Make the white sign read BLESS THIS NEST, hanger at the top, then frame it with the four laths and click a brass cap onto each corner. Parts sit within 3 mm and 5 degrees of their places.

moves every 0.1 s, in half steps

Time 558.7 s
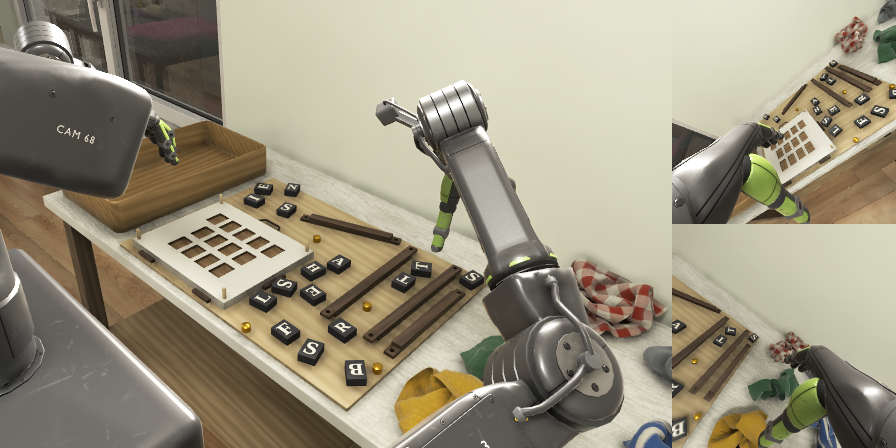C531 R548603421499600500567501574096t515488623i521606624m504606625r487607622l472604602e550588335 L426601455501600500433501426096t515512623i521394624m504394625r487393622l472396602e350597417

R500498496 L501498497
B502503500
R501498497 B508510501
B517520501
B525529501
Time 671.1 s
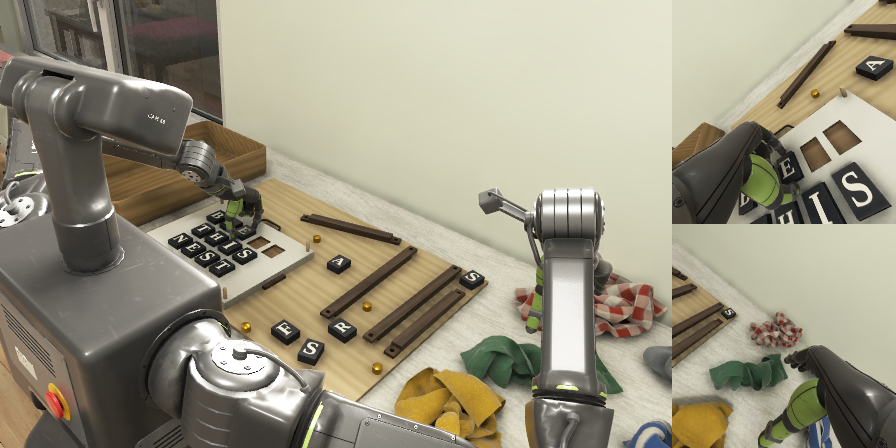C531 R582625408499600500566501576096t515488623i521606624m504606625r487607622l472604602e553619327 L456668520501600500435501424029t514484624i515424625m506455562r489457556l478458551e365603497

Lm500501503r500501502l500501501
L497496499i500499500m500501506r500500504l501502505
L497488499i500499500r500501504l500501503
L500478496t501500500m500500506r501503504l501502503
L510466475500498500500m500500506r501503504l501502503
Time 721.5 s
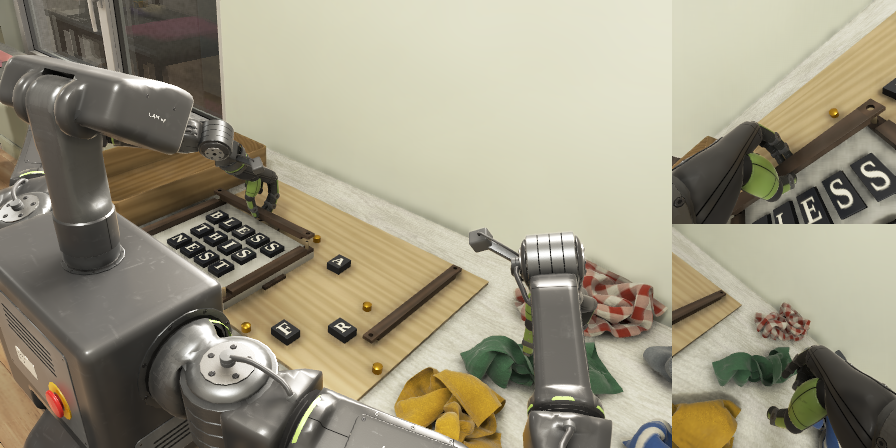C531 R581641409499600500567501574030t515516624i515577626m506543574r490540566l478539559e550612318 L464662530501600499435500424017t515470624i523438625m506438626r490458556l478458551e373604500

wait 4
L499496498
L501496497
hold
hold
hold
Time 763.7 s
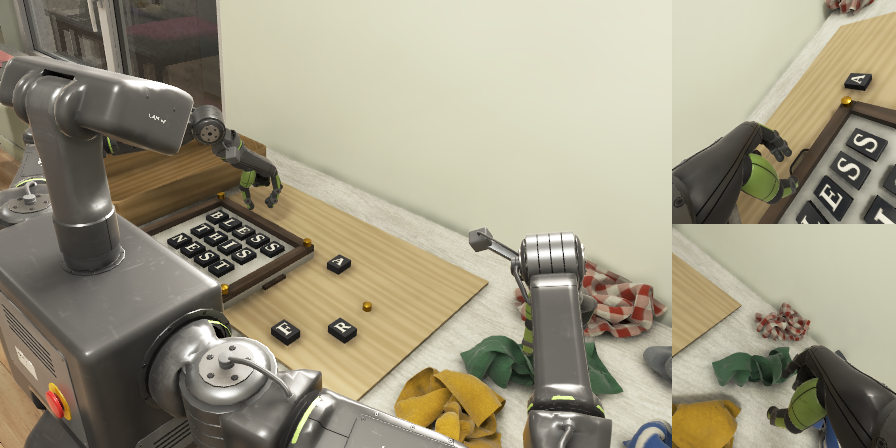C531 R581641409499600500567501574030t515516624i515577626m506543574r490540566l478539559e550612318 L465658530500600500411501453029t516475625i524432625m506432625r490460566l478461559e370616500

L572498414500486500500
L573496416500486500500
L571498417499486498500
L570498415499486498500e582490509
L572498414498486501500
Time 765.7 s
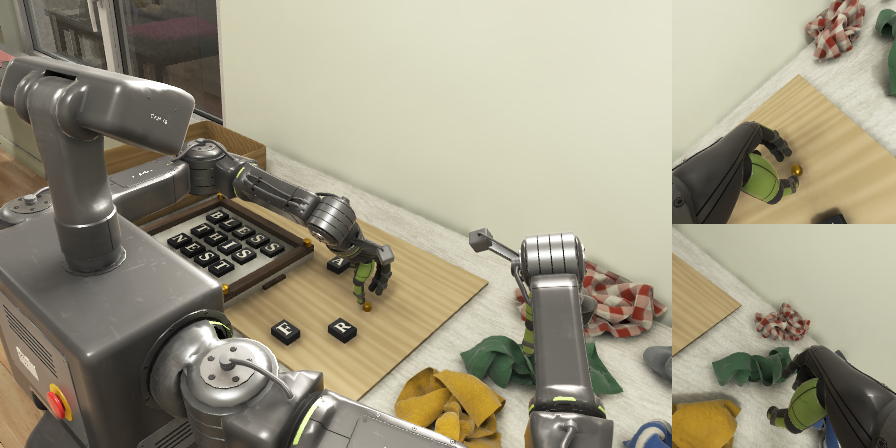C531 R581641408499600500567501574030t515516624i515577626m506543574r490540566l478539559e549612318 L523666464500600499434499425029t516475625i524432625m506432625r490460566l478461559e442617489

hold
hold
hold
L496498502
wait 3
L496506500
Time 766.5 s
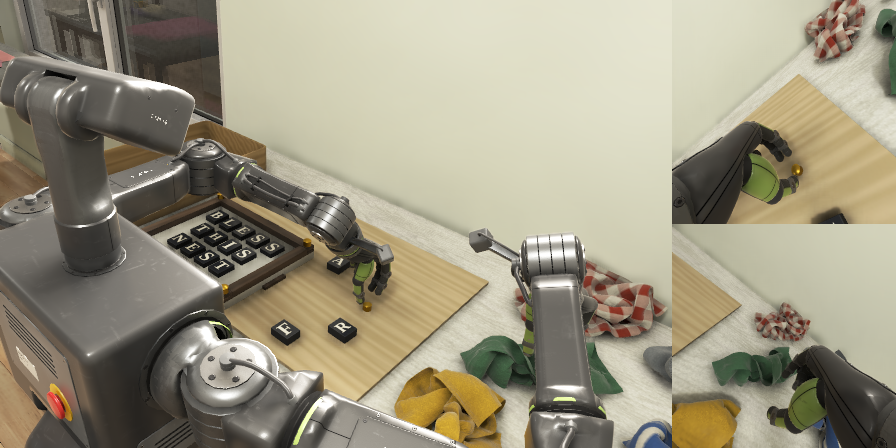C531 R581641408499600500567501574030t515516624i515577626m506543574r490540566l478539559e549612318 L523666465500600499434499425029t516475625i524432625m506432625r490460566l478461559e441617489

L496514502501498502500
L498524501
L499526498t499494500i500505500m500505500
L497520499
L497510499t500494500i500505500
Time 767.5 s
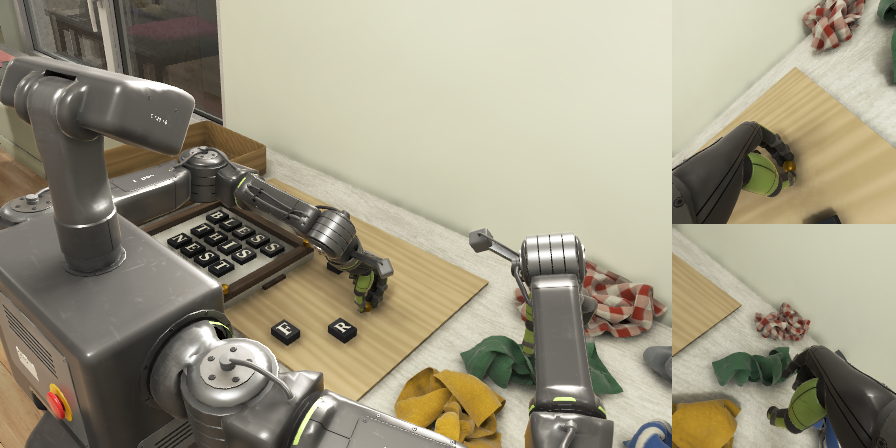C531 R581641408499600500567501574030t515516624i515577626m506543574r490540566l478539559e549612318 L523673465499600499435499424012t515467625i524440626m506441626r490460566l478461559e442621488

L496488502t501493498i499504499m500501499
L496476502t501487497i499506499m500501498r500500498l500500498e502484499
Re500500500 L497458499t501487497r500500497l501500497e504472498
L496446500i499507498m500503498e499468503
L478446506500502500500t501491498r500500497l501499498
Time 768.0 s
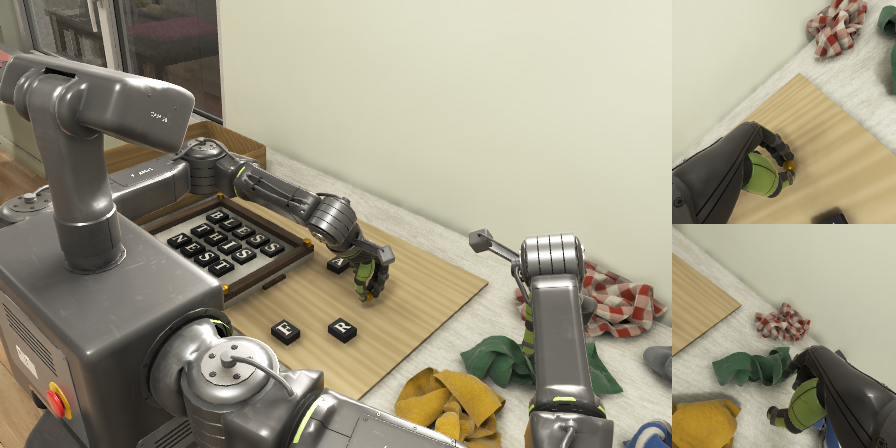C531 R581641408499600500567501574030t515516624i515577626m506543574r490540566l478539559e549612318 L523665465499600499435499424010t514465624i524440626m507441625r490460563l479461557e442616489

L460450515500504500500t502491498r500500497l500500498
L431470527500508500500m499504499l500500498
L406486536500512500500t502489497r500500497l500500498
L396496538500512500500i498507498l500499498e395496546
Re500500500 L396498537500512500500t502488496i498508497m500504498r500499497l500499498
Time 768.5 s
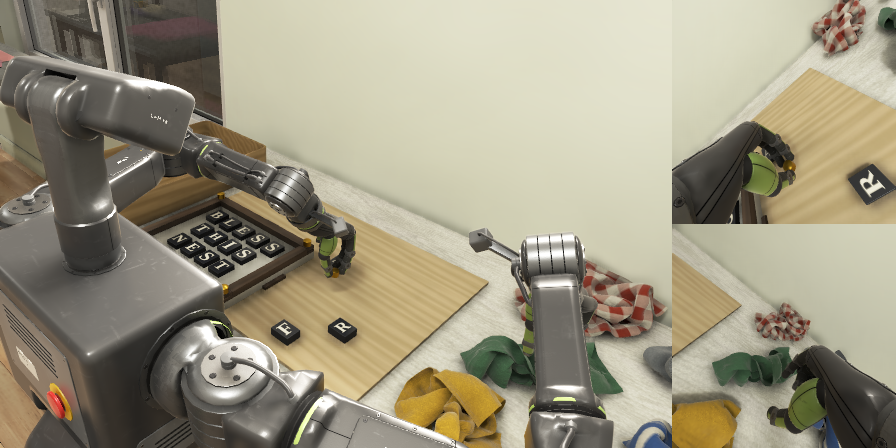C531 R581641409499600500567501574030t515516624i515577626m506543574r490540566l478539559e550613318 L503658472500600500429500430010t514466625i524440626m506441625r490460559l479460554e422613499

L396498537500514500500t502487496i498509497l500499498
L396496538500514500500r500499498l500499498
L396502537499512503500
L398498538499512503500r500499499
L398498538500512500500
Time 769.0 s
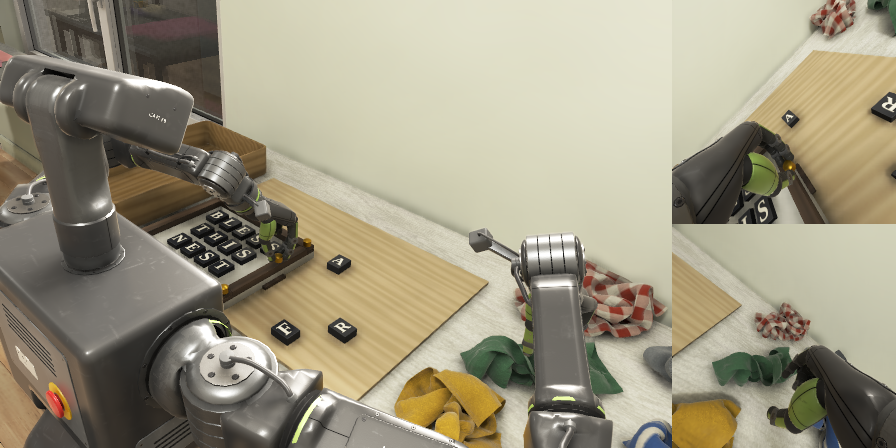C531 R581641408499600500567501574030t515516624i515577626m506543574r490540566l478539559e549612318 L475658483500600500421500439009t514465625i524441626m506442625r490459557l478458551e387614503

L396498538500512500500
L394498538498512501500t503487496r499499499
L396498538500512500500
L396498538501512502500
L398498538501514502500
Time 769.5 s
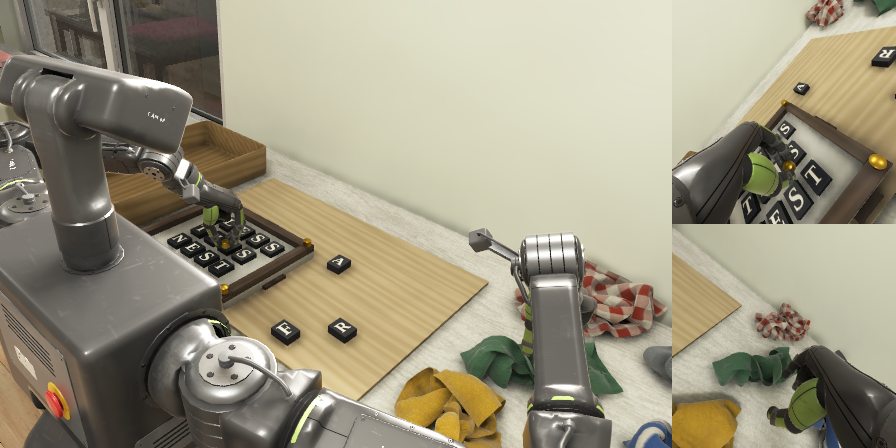C531 R581641408499600500567501574030t515516624i515577626m506543574r490540566l478539559e549612318 L447658493500600501414500448009t514465625i524440626m506442625r490458556l478458551e350615490

L398498538500514500500
L396500538500512500500
L396500538501512502500e425502414
L397498540501512502500e441506419
L399498539500514500500e456508426
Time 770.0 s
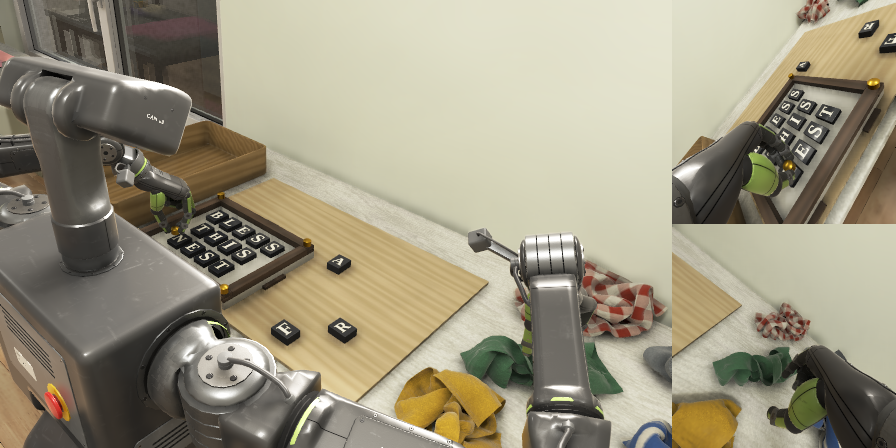C531 R581641408499600500567501574030t515516624i515577626m506543574r490540566l478539559e549612318 L419658503500600501409501459009t514465625i524440626m506442625r490458556l478458551e327615465

L402500536498514501500e465506437
L415504532499512503500e478508455
L432506526501510502500e484504468
L463510515
L489512505
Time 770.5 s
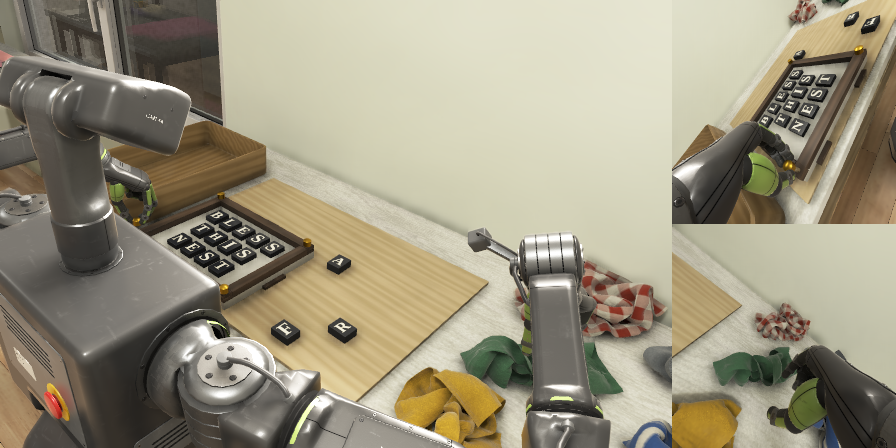C531 R581640408499600500567500574030t515516624i515577626m506543574r490540566l478539559e550612318 L399659511500600501405501467009t514465625i524440626m506442625r490458556l478458551e322616454

Lt502488496i498510496m500503499r500499500
hold
hold
L500500500
hold
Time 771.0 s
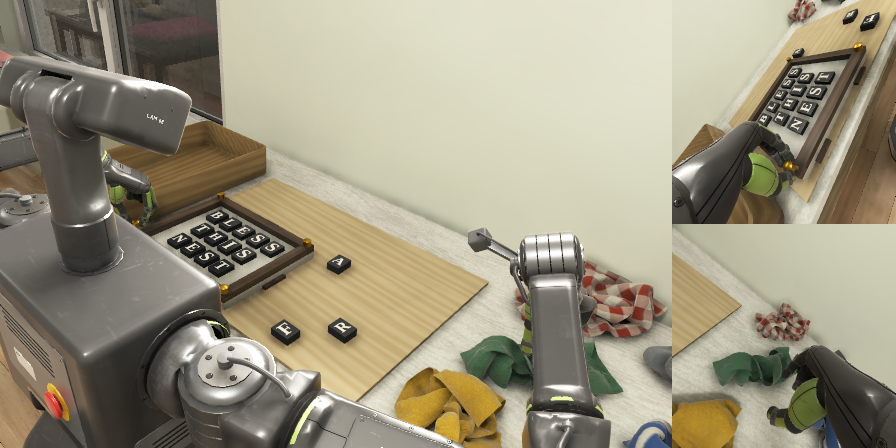C531 R581640408499600500567500574030t515516624i515577626m506543574r490540566l478539559e550612318 L399660511500600501405500467009t514466625i524441625m506441625r490457556l478458551e322616454

L502506499
L504510498
L502512499
L502512499t503490498i499507498m500502499
L500510500t501497499i500502499m500501499
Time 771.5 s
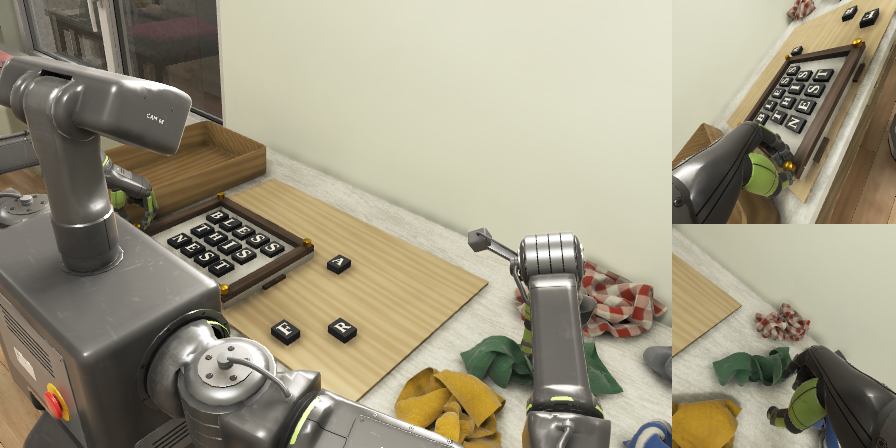C531 R581640408499600500567500574030t515516624i515577626m506543574r490540566l478539559e550612318 L399663511500600501405500467010t514466625i524441625m506441625r490457556l478458551e322616454

L500508500t500501500i500499500m500499500
Lt500503500i500497500m500497500
Lt500505500i500495500m500495500
Lt501507500i499493500m500492501r500502503l500502504
Lt501504500i500496500m500495501r500501503l500501503
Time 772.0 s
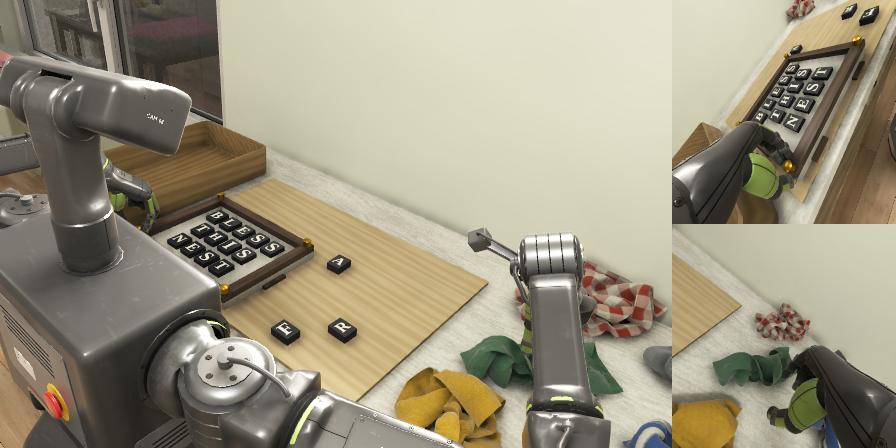C531 R581640408499600500567500574030t515516624i515577626m506543574r490540566l478539559e550612318 L399664511500600501405500467020t514471625i524436625m506436625r490457557l478459552e322616454

Li500498500r500502507l501502506
Lr500500504
L502500499r500500504l500500503
L504500500r500500502l500500502
Lr500500502
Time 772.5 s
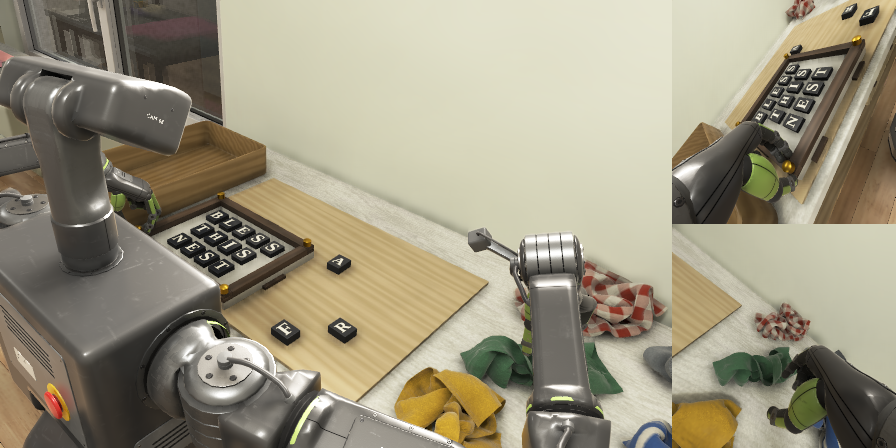C531 R581640408499600500567500574030t515516624i515577626m506543574r490540566l478539559e550612318 L399665511500600501405500467024t515473625i524434625m506434626r490459564l478460558e322616454

hold
Lr500501501l501500501
Lr500501501
L500494500
L500484500r500500501
L506478504
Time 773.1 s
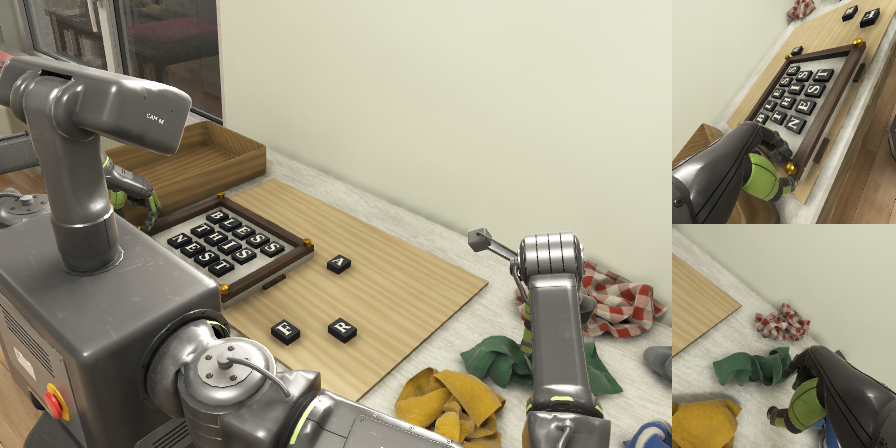C531 R581640408499600500567500574030t515516624i515577626m506543574r490540566l478539559e550612318 L400662511500600501405500467024t515473625i524434625m506434626r490460566l479461559e322616454

L515478508
L521484512
L524492513
L518500509
L507506505
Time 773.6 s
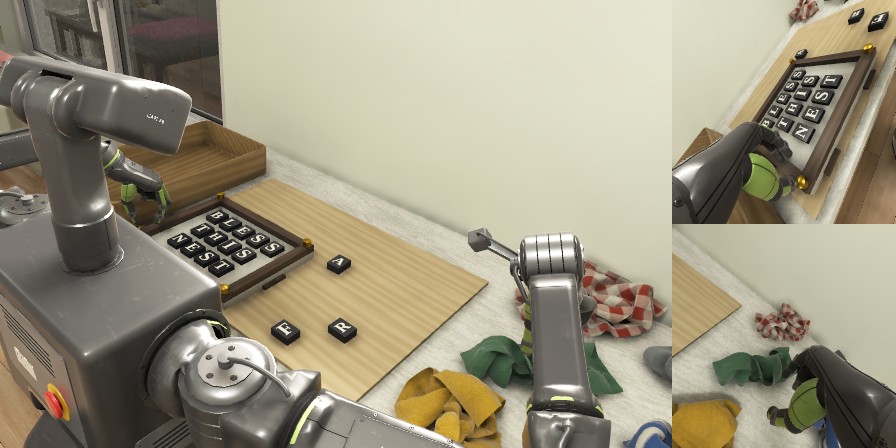C531 R581640408499600500567501574030t515516624i515577626m506543574r490540566l478539559e550612318 L404660514500600501405500467024t515473625i524434625m506434626r490459566l479461559e324615459

L500512500
L499516498
L499524498t500499500
L500530500
L500532500t502500500
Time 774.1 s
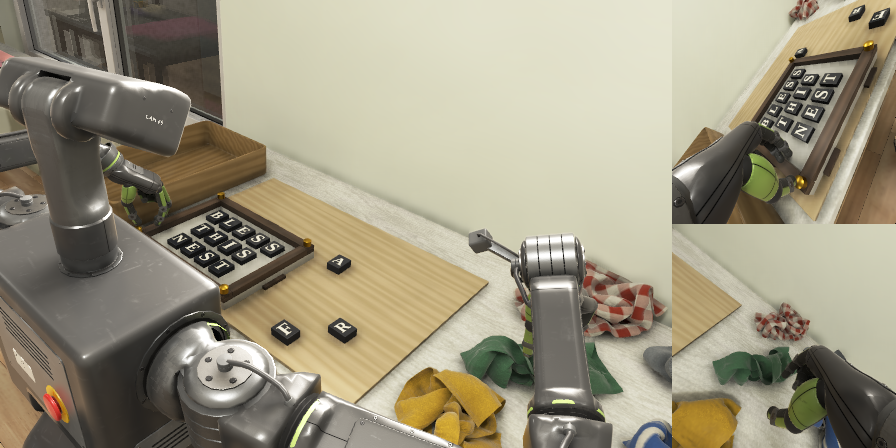C531 R581640408499600501567500574030t515516624i515577626m506543574r490540566l478539559e550612318 L405661513499600502406500467024t513473624i524434625m506434626r490459566l479461559e324615460

L498532501t503499500
hold
Lt504499501
Lt504499501
Rt500488500i500512500 L497520499
L499502498t504499501
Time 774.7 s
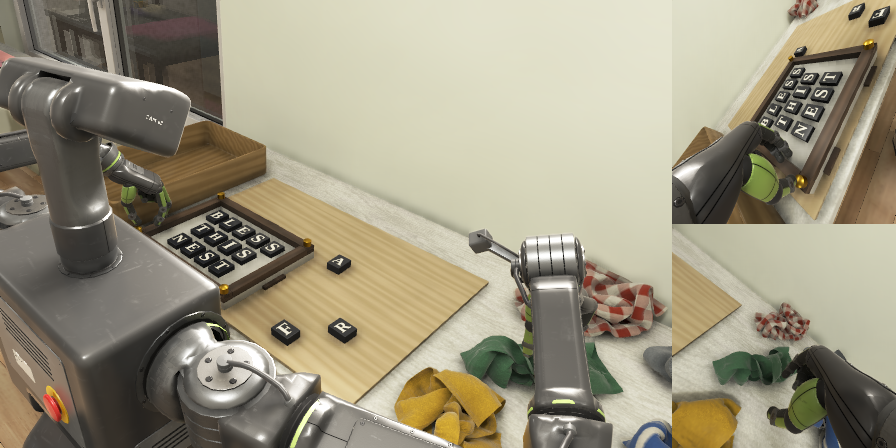C531 R581641408499600500567500574033t515514625i515580626m506543574r490540566l478539559e550612318 L404661514498600502406499467024t514472624i524434625m506434626r490459566l479461559e324615460

L498488496t504514501i500487500m500487500
L493478490t504529500i500477500m500477500
L484466481t500523500e490510474
L475454472t498512499
L471444467
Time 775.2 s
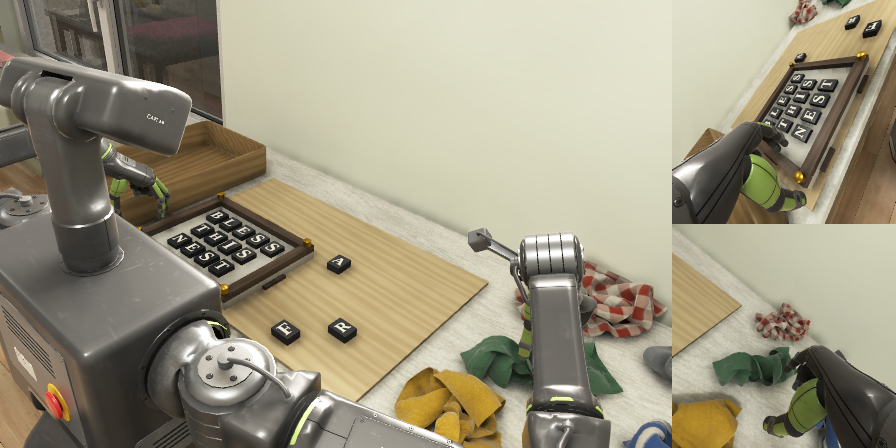C531 R581640408499600500567501574048t515504624i515589626m506543574r490540566l478539559e550613318 L401654510500600501405500467070t517496625i524412626m506412626r490459566l479461559e322616455

L470442465t498499500
L473446466
L475452470
L480462476
L488476484
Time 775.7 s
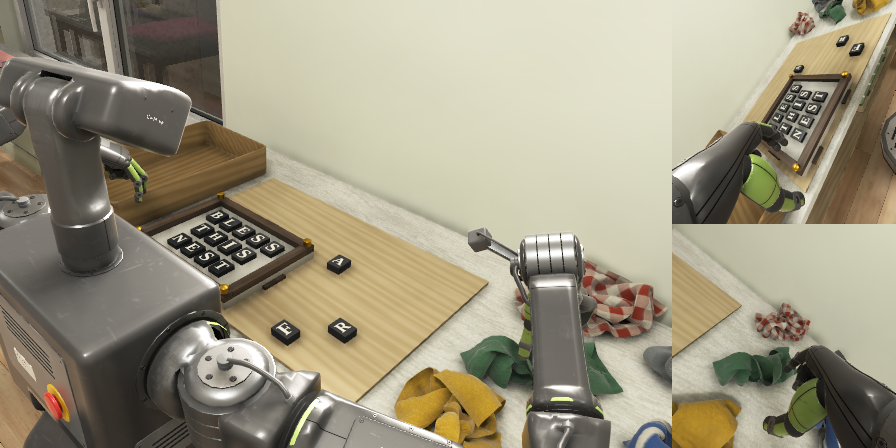C531 R581640408499600500567500574048t515504624i515589626m506543574r490540566l478539559e550613318 L394641501500600502405501468070t515496625i524411626m506411626r490459566l479461559e319617447

L495488494
L499494498
L501498502
hold
hold
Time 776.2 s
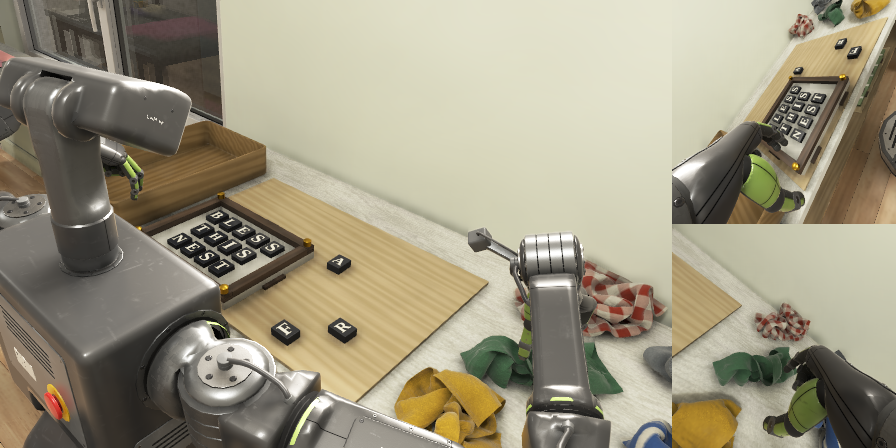C531 R581640408499600500567500574048t515504624i515589626m506543574r490540566l478539559e550613318 L393639500500600501405500468070t515496625i524411626m506411626r490459566l479461559e319617447

hold
hold
R504502500
hold
hold
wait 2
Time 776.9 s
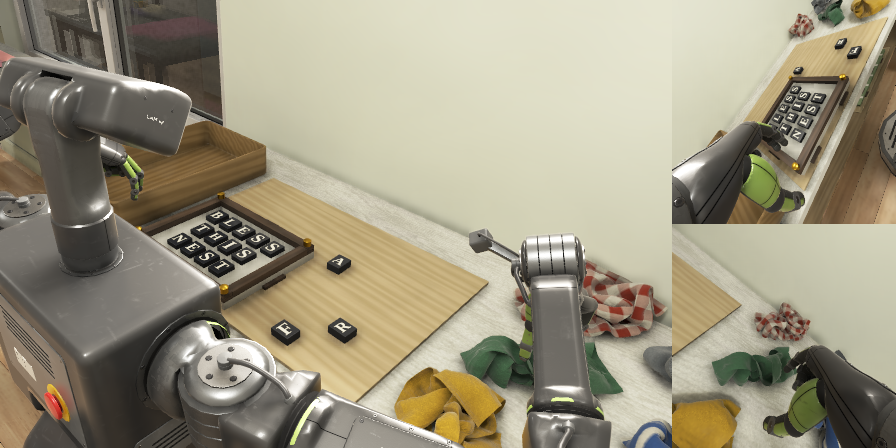C531 R581641408499600500567500574048t515504624i515589626m506543574r490540566l478539559e550613318 L393639500500600501405500468070t515496625i524411626m506411626r490459566l479461559e319617447

hold
hold
hold
hold
hold
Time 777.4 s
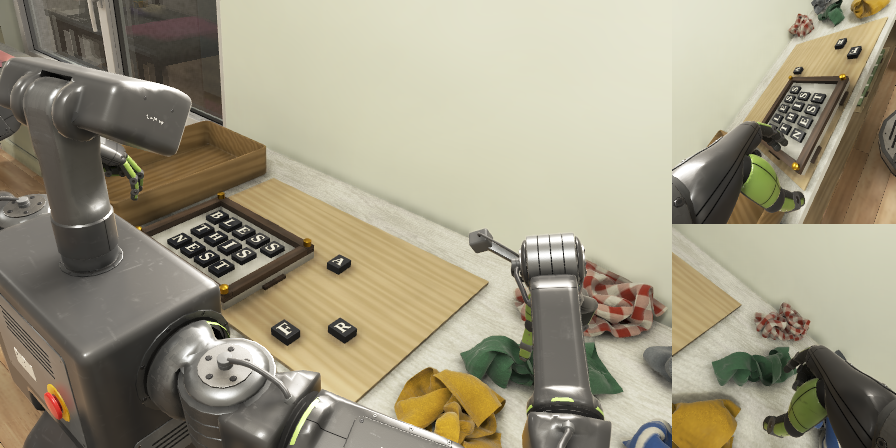C531 R581641408499600500567500574048t515504624i515589626m506543574r490540566l478539559e550613318 L393639500500600501405500468070t515496625i524411626m506411626r490459566l479461559e319617447

done
